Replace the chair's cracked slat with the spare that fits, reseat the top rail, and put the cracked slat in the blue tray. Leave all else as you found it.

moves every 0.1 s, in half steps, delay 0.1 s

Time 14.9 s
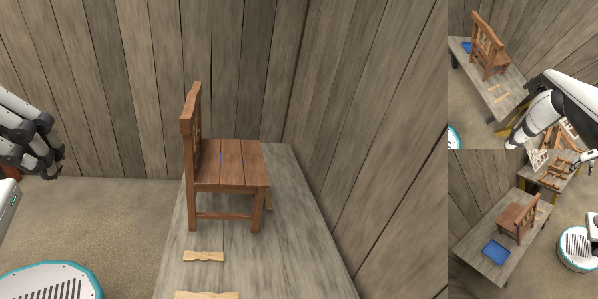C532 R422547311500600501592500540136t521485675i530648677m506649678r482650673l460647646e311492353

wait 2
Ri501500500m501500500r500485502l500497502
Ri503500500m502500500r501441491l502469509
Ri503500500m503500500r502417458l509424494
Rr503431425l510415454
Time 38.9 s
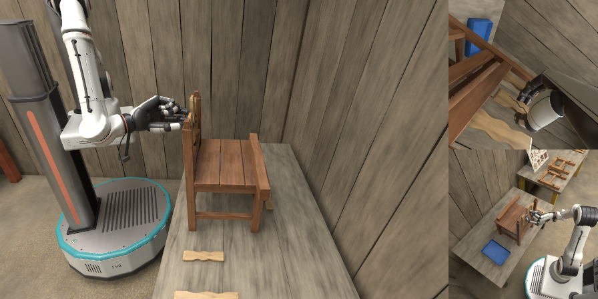C532 R472589439600500499501500600028t521542676i534590678m509592678r486558581l469558574e382501462

Rr500502499l500501499
hold
R497500500
R483498500t502515496r499502499
R464494502
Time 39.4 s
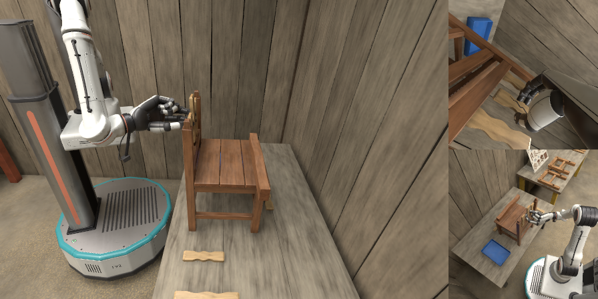C532 R472589439600499499501500600028t521542676i534590678m509592678r486560580l469559572e382501462

R436488504502500501500
R418482506504500505500
R417468510511504515500
R432454513522508525500
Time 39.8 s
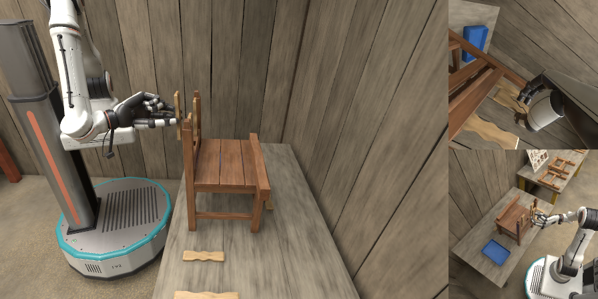C532 R457586440600502499502497600028t521542676i534590678m509592678r485561579l469560572e376498465

R460446516531512532500
R488446514536516532500
R509446511539520532500
R518448513543522530500
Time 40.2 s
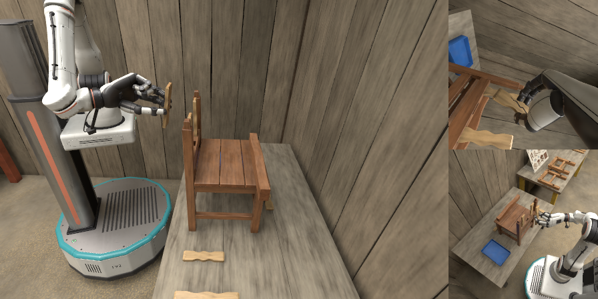C532 R450577442596527491515476596028t521542676i534590678m509592678r485561579l469560572e368491484

R524448512547524528500
R528450510550526526500
R532448510553528522500
R536452511553528518500
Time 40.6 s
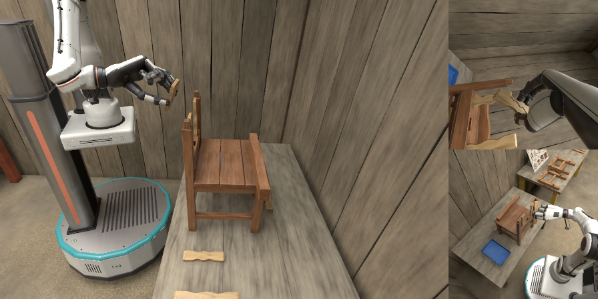C532 R455567444585552489541450576028t521542676i534590678m509592678r485561579l469560572e363490502

R539454510556530515500
R543454508558532514500
R545460509555532512500
R550466508554532511500
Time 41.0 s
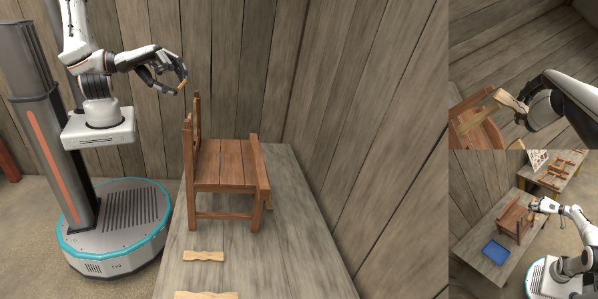C532 R463559447575566497562432539028t521542676i534590678m509592678r485561579l469560572e358491513

R556474510549534510500
R561482511542534510500
R562490512535532510500
R562496509529532508500
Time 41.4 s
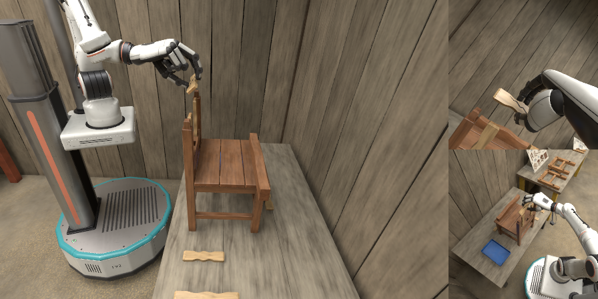C532 R475555449568573505573432498028t521542676i534590678m509592678r485561579l469560572e351492518

R562502509525532506500
R558506511523532506500
R555512512520532509500
R555516512519532511500
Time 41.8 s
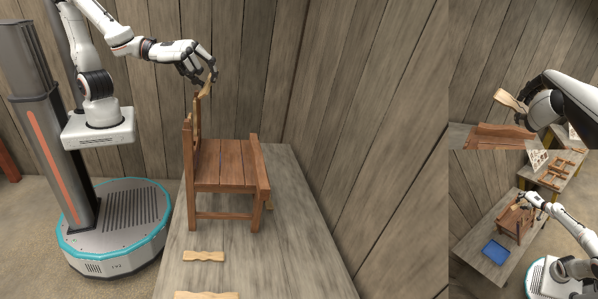C532 R489556451564577506574441467028t521542676i534590678m509592678r485561579l469560572e347493515

R551520511519532511500t503515496m499493497
R548522512521534512500
R544526514521534515500
R544528514522534518500
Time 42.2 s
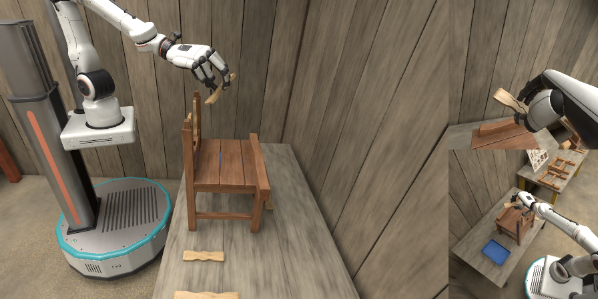C532 R499562453557582504568456441028t522542676i534590678m508592677r485561579l469560572e349491508

R541530511519536518500
R540534513519538518500
R536540515518540520500
R535548517517542521500
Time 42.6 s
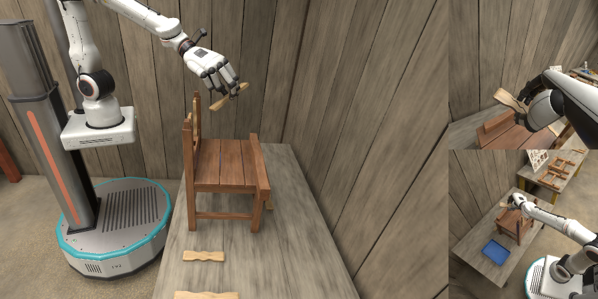C532 R507570456546589504553476419028t522542676i534590678m508592677r485561579l469560572e359490502

R531556519516544523500
R525568520514546525500
R514584522512546528500
R507602522510546531500
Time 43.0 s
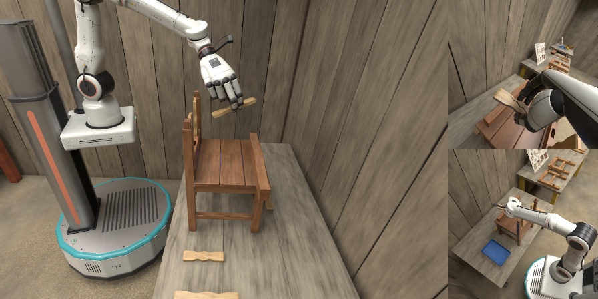C532 R512583460531595501525493403028t522542676i534590678m508592677r485561579l469560572e379491499

R492618519506538533500
R481622513502526536500
R474606509501514530500
R478586504501506523500
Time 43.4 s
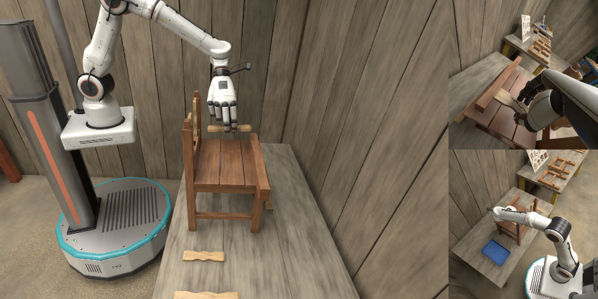C532 R509608464507600500500500400028t522542676i534590678m508592677r485561579l469560572e403499500

R484562501
R496542499
R500520500
hold
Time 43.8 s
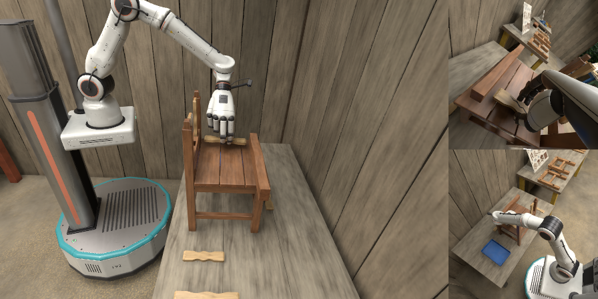C532 R506621464499600500498500400028t522542676i534590678m508592677r485561579l469560572e412504500

hold
Rt501515496i498491497
hold
hold
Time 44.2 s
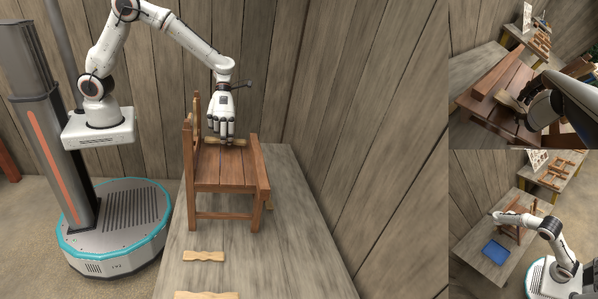C532 R506621464499600500498500400028t522541676i534590678m508592677r485561579l469560572e413504500

R497496498
hold
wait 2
R497500500
R497504500
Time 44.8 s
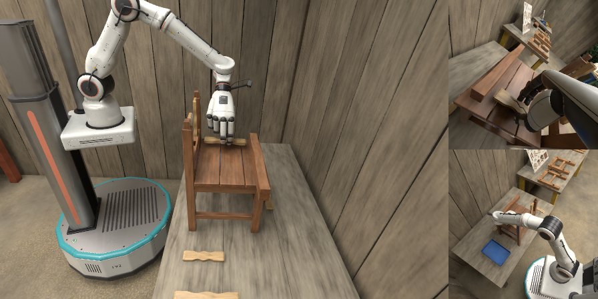C532 R506621464500600500498500400028t522541676i533590678m508592677r485561579l469560572e412504499

R498506499
R498508499
R497508500
R497508500
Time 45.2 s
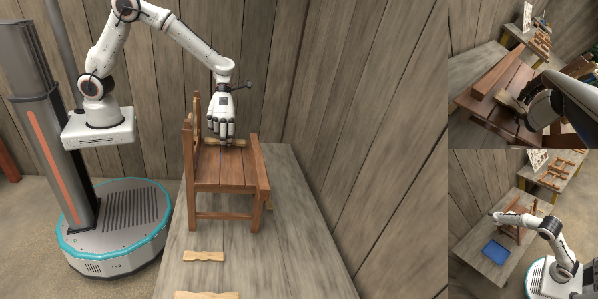C532 R506622464500600500498500400028t522541676i533590678m508592677r485561579l469560572e413505499

R497508500
R498508499
R498508499
R497498500
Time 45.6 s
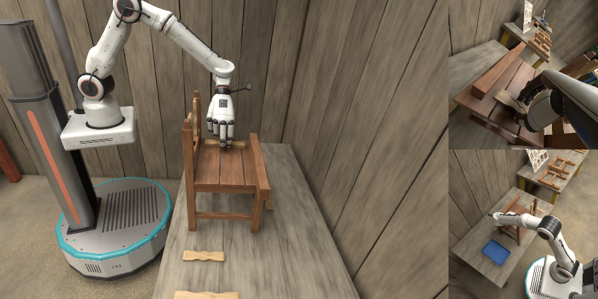C532 R506624464500600500498500400028t521541676i533590678m508592677r485561579l469560572e414505499

hold
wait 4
Rt501513497i499493498m500495498
Rt500505499i500497499m500498499
Rt500499500i500501500m500501500
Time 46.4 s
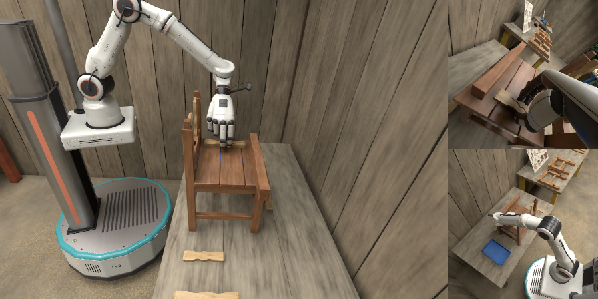C532 R506624464500600500498500400028t521541676i533590678m508592677r485561579l469560572e414505499

Rt500499500i500501500m500501500
Rt500498500i500502500m500501500
Rt500498500i500502500m500502500
Rt500495500i500505500m500504500r500500501l500500501
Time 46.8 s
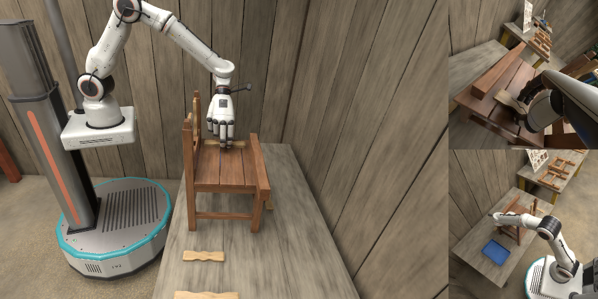C532 R506624464500600500498500400033t521539677i534593678m508594678r485561579l469560572e414505499

Rt500493500i500506500m500506500r500499502l500500504
Rt501494500m500503500r500497508l500498505
Rt501498500r500498505l502497508
R498498499m501500500r500498509l501498505
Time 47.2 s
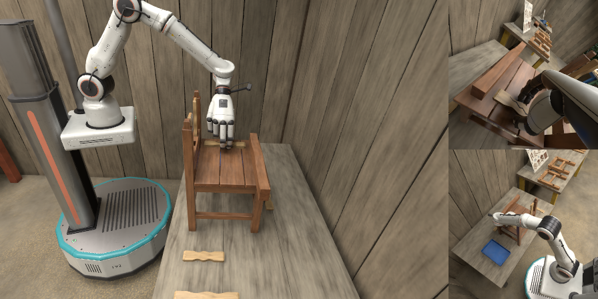C532 R506624464500600500498500400045t521533677i534599678m508599678r485559585l468558577e414505499

R498484499t500501500r500499507
R498466499r500499506l500500502
R511444505494486501500l501500502
R528430510487470505500l501500502
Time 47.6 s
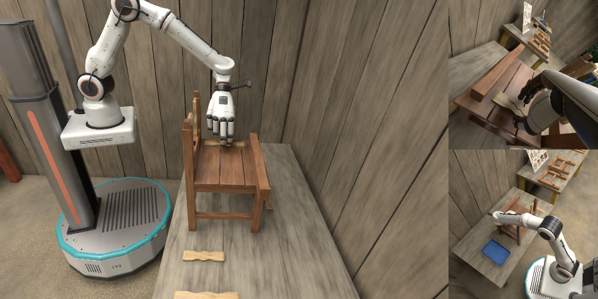C532 R506620464500600500499500400044t522533677i534599678m509599678r486557593l469557582e412504499

R544420524473458508500
R554420538461452510500l501499501
R570436554455450512500l501499501
R585460564452452513500
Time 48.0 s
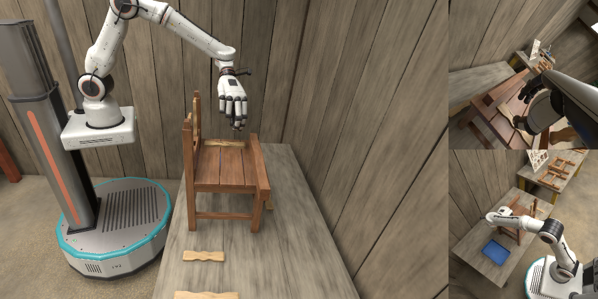C532 R516603469497597477532479408044t522534677i534599678m509599678r486557594l470556583e410502504

R593496565458454512500l500500501
R598518566465454512500
R594546558470456515500
R585570550476460517500
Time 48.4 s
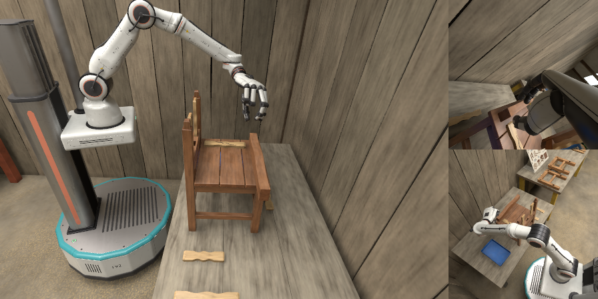C532 R537602481499586449563461433044t522534677i534599678m509599678r486557594l469556584e420511512

R570592537483466520500
R557606527488472521500
R545612517492476519500
R536618511492478519500
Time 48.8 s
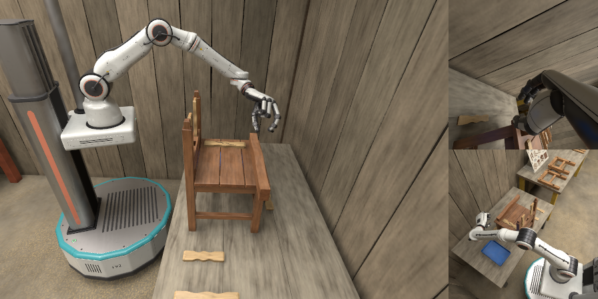C532 R551622488497579438582466454044t522534677i534599678m509599678r486557594l469556584e434526518

R530622506492478519500
R525622503493478520500
R519620497499482516500
R516622491501484513500
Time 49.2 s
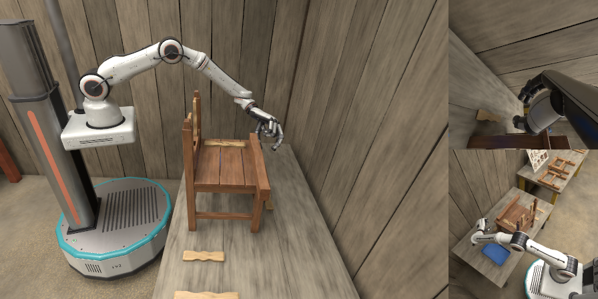C532 R557647489494574433592478468044t522534677i534599678m509599678r486557594l469556584e443544519

R514624483503486510500
R513618478505490506500
R509600467508492503500
R502580455
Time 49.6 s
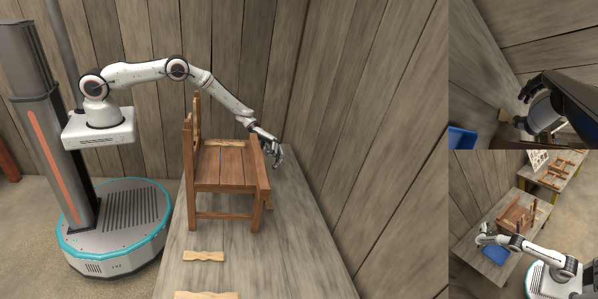C532 R561672485493575434596487475044t522534677i534599678m509599678r486557594l469556584e449562517

R496550453504496498500
R493528461
R494512474
R496506488
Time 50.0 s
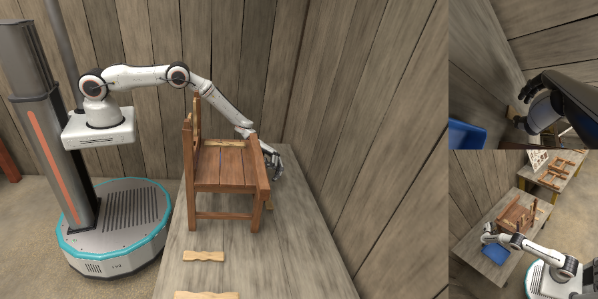C532 R560682476494576435596487477044t522534677i534599678m509599678r486557594l469556584e451568512

hold
hold
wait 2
R497500498
R495502497
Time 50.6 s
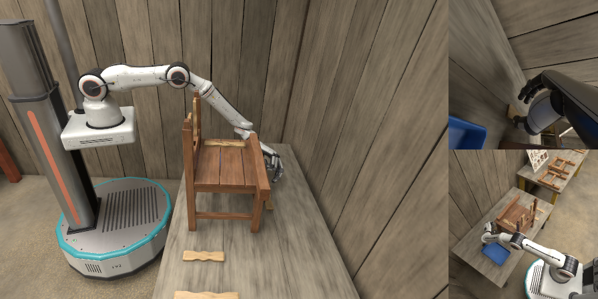C532 R560683476495576436596487477044t522534677i534599678m509599678r486557594l469556584e451568511

R492504497501500498500
R491504496500500497500
R492506494
R492506494
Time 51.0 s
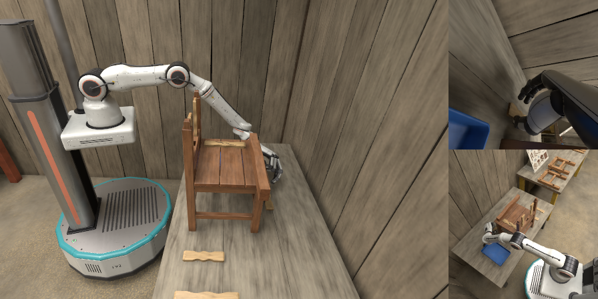C532 R559684475496576435596486477044t522534677i534599678m509599678r486557594l469556584e451568511

R494506498501500498500
R497506500
R497510500
R498510499
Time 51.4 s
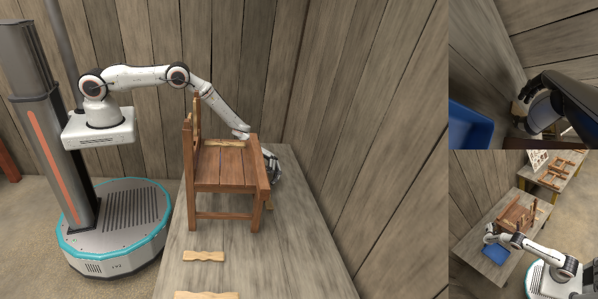C532 R558686474496577436596485477044t522534677i534599678m509599678r486557594l469556584e451568511

R500508500
R500506500
R497508500
R497508500
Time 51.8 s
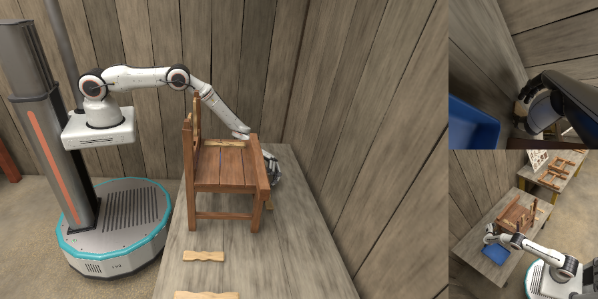C532 R558688474496577436596485476044t521534676i534599678m509599678r486557594l469556584e452570511

R498498499
hold
hold
hold
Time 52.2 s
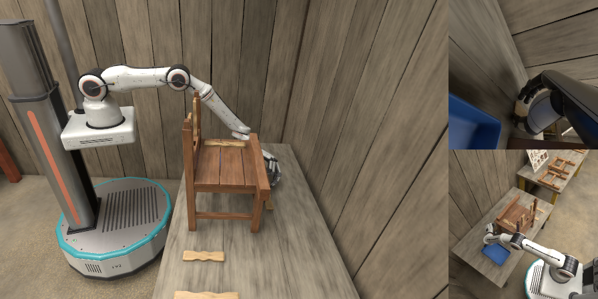C532 R558688474496577436596485477044t521534676i534599678m509599678r486557594l469556584e452571511

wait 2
R497500500
R499502502
hold
R498500499
Rt502499501
Rt503499501
hold
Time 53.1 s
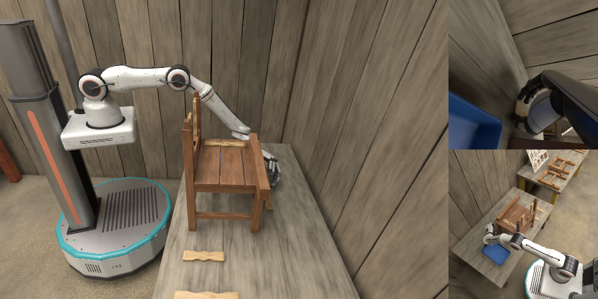C532 R558688474496577436596485477043t520534677i534599678m509599678r486557594l469556584e452571511

R500504497499500504500
R501506498500500507500
R501504498501500506500t503498500
hold
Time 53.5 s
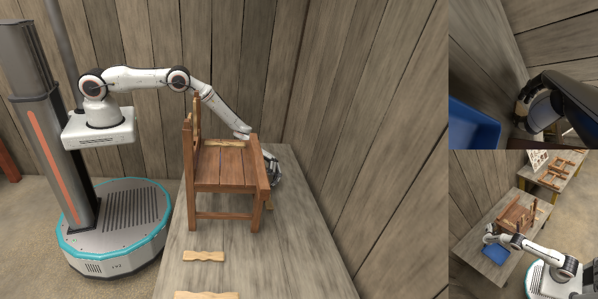C532 R559689474493576436597489477044t520534677i533599678m509599678r486557594l469556584e452572511

hold
hold
Rt502503500i501498500m500498500
Rt501505500i500496500m500496500
Ri500495500m500496500
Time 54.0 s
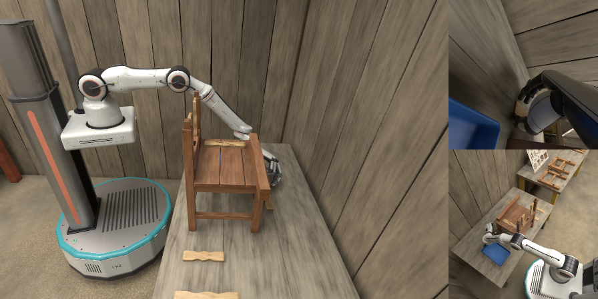C532 R559689474493576436597489477044t521533677i533598678m509599678r486557594l469556584e452572511

Rt500505500i500495500m500496500
Rt500504500i500494500m500496500
Rt500504500i500493499m500496500
Rt500504500i501493499m500496500
